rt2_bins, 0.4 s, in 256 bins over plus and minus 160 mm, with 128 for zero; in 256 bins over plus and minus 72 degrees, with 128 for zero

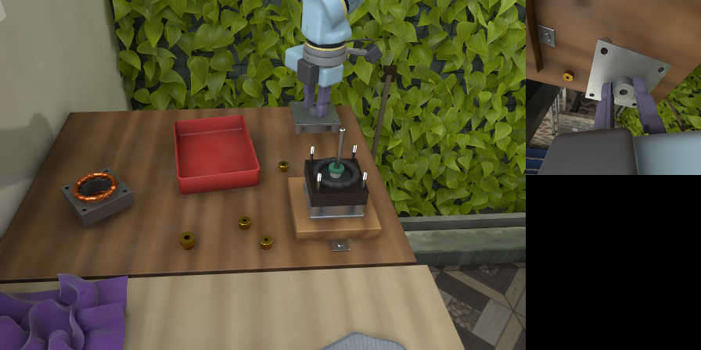R 478 -433 78, -1 1 -100, 52 -85 -1, 23. Camera 618 214 463, -5 -77 -63, -100 6 1

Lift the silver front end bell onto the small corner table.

0 128 127 98 128 128 128 255
